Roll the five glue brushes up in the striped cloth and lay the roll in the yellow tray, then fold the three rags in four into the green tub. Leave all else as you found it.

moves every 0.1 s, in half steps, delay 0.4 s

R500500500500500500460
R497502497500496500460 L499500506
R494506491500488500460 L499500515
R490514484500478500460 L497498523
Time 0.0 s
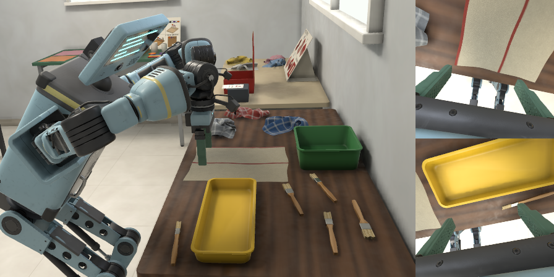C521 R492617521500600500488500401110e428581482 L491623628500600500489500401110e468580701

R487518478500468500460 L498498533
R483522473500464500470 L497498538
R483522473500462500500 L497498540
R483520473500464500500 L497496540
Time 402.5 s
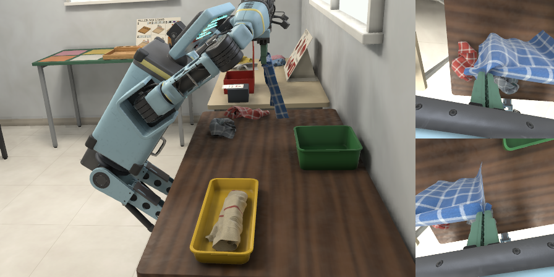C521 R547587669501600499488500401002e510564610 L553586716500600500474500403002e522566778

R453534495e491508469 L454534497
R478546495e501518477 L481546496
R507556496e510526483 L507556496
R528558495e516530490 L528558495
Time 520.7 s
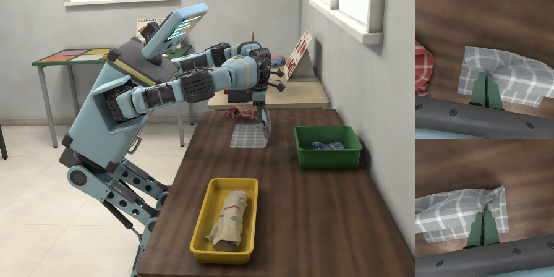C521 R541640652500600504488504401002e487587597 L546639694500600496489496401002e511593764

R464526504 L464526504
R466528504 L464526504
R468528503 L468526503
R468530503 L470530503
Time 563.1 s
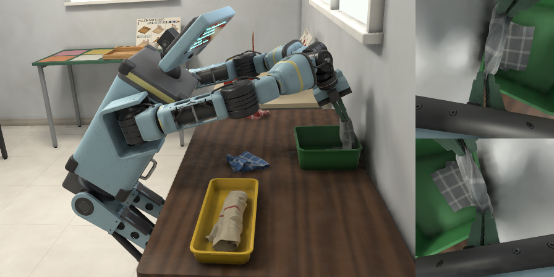C521 R608622597545589502589456486002e518588556 L611622622542590487410543507006e533591681

R470440503499500506500 L473442508501500504500
R468442503499500506500 L471440509501500506500
R466442504501500506500e488464503 L469442507499498506500
R466446504499500506500e484464504 L466444506501498506500
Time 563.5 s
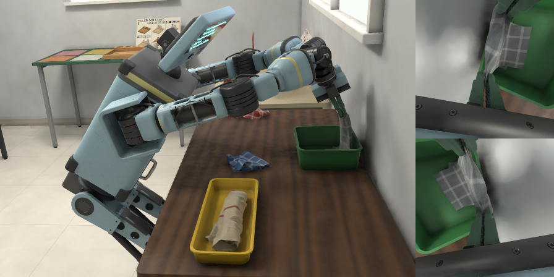C521 R605617597543590503589457486002e518586556 L608616622541590488410542507006e533588681

R462446505500498508500 L463446507501500506500
R460446505500498508500 L461446507502500508500
R460446505500498508500 L461448507500498508500
R458448506500500508500 L461448507500498508500
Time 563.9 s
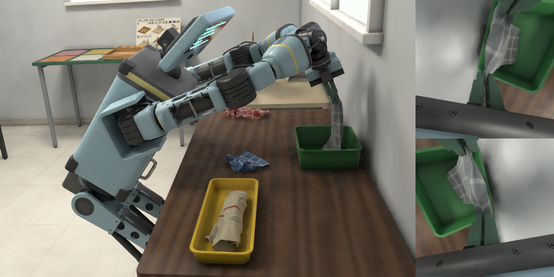C521 R599605598540592503591461485002e515579557 L602604623538592488408539508006e530581681

R454452507500500508500 L457452508500500508500
R450458508500498508500 L451456510502500508500e487470513
R442468508500498510500 L443468509502500510500e491474525
R436480509501498512500 L438480508501500512500
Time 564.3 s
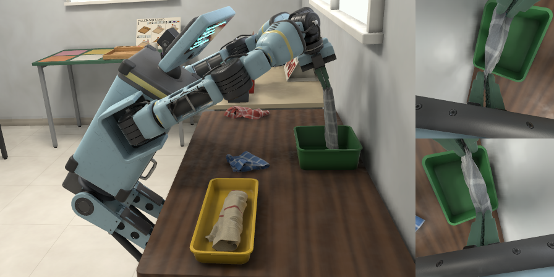C521 R591593599535594504593466486002e513573558 L594593624533594488406534508006e528575681

R434490507501498512500 L434490509501500512500
R432496510501498512500e487492472 L432496510501500512500
R432500508503498512500e487492470 L432502510501500512500
R434508507503498514500e488500468 L434508509501500512500
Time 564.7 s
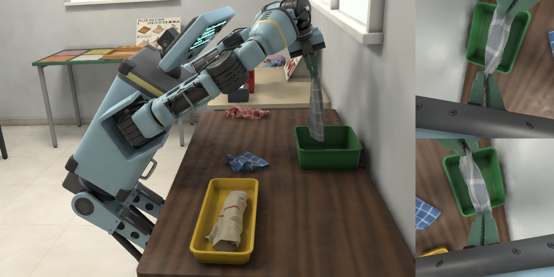C521 R580584600529596505595472486002e510568557 L583584625528596489405529509006e525569683

R444528507501500512500 L446528507503500512500
R460546505500500508500 L461546507502500510500
R474558504501498506500 L475560506e514526534
R484560504501498506500 L484562504499500506500e508514533
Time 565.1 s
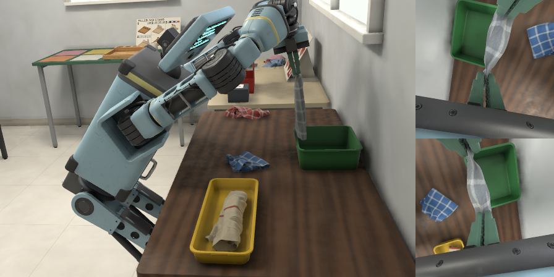C521 R566583602521598506597480487002e507566550 L569583627520597489403521509006e526569691

R490552502 L490552502e506512525
R494536501501500504500 L494536501e506512515
R496520499 L496520501500500502500
hold
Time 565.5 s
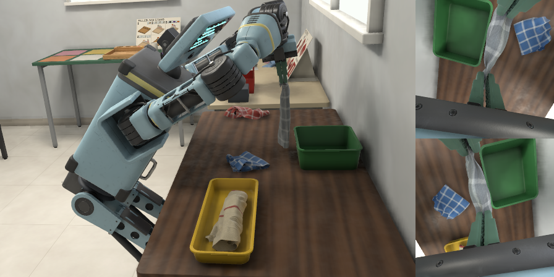C521 R557591603515599507598485487002e507570543 L560591628514599491402515510006e529573697

hold
hold
hold
hold
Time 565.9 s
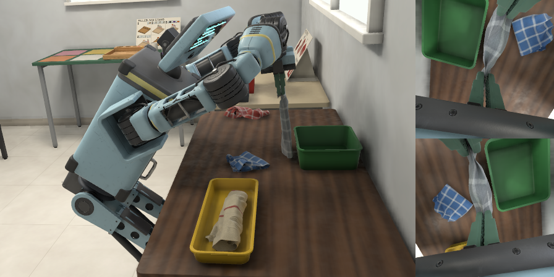C521 R556600603513599507598488487002e508574540 L559599628512599490401513510006e530576701

hold
hold
hold
R500500500
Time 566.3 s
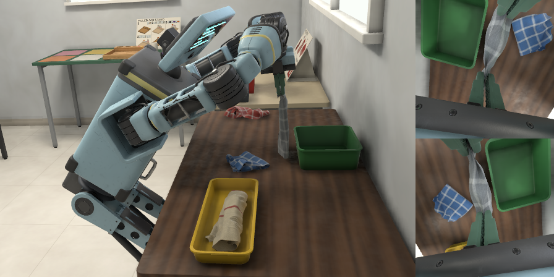C521 R556600603513599507598488487002e508574540 L558599628511599490401512510006e530576701

hold
hold
R508502498500500498500 L508502500500500498500
R516504498 L516504498
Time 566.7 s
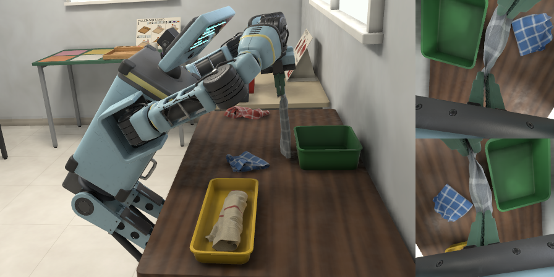C521 R556600603513599507598488487002e508574540 L559599628511599490401512510006e530576701

R528506497499500496500 L528506497499500496500
R536506496499500494500 L536508496501500494500
R540508495498500492500 L540508495501500494500
R539508493498502492500 L538508495499500494500
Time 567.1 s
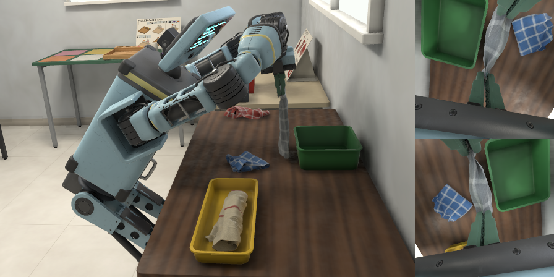C521 R556600603513599507598488487002e508574540 L559599628512599490401513510006e530576701

R540508495499502494500 L538506497498500492500
R540508495499500494500e505500511 L540508497498500492500
R540510495498500492500 L540508497498500492500
R539508493500500490500 L540510495500500492500
